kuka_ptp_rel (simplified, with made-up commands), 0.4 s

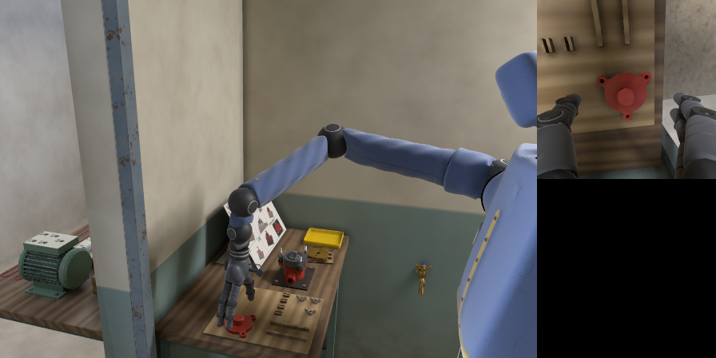R joints 97 20 -111 91 -68 7 74, 808 -18 75, 0 6 -100, 6 100 6, 152, tips 0 -88 178, 15 88 179, -15 88 179. Torso joints 735. Base. Camera 295 1045 882, 35 -89 -30, -93 -37 1

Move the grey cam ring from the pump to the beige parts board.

PTP_REL {A1 0.17, A2 0.43, A3 0.06, A4 0.38, A5 -0.12, A6 0.02, A7 -0.08}
GRIP(147.3)
SET_thumb({thumb_x 0.0, thumb_y 9.0, thumb_z 0.2})
SET_index({index_x 0.0, index_y -7.4, index_z -0.4})
SET_middle({middle_x 0.0, middle_y -7.4, middle_z -0.5})
